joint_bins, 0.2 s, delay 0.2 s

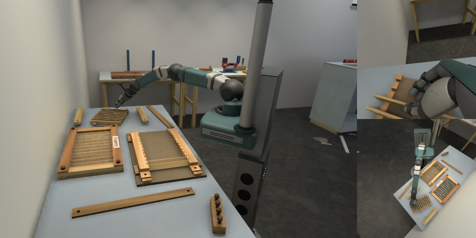R joints 9 77 42 18 75, 888 -92 58, 52 51 -69, 43 -85 -30, 14, tips 15 32 125, 21 61 125, 4 61 126. Torso joints 681. Base. Camera -230 1112 617, 42 -83 -37, -88 -47 5

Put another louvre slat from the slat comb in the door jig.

128 128 127 128 128 38 128 128 128 128 128 128 128 128 128 128 128 128 128
